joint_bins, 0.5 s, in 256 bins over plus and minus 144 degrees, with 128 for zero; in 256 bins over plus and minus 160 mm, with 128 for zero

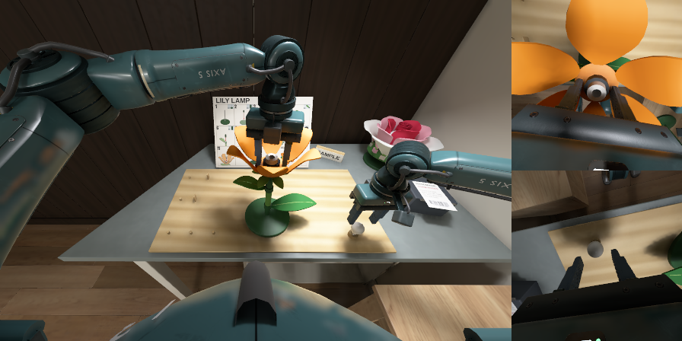R joints 99 69 -110 121 -93 78 -130, 374 -295 97, 0 0 -100, -3 100 0, 52. L joints 105 7 -90 84 -75 94 65, 436 -38 252, 0 0 -100, -20 -98 0, 51. Torso joints 428. Base. Head 0 42. Camera 113 0 513, 74 0 -67, 0 -100 0

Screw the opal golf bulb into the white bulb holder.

128 128 128 128 128 128 128 120 128 128 128 128 128 128 128 30 128 128 128 128 128 128
